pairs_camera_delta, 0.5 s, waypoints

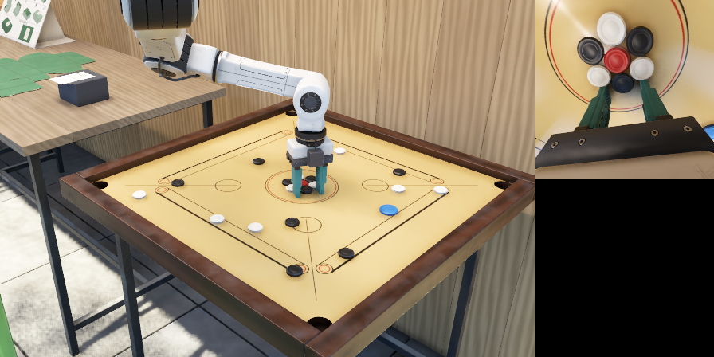R 94 25 1291, 0 89 46, 96 -12 23, 46. Base. Camera 626, 0 -89 -46

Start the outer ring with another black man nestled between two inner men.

position x=+5 y=-11 z=-28 rotation rx=+0.0 ry=-1.1 rz=-0.6
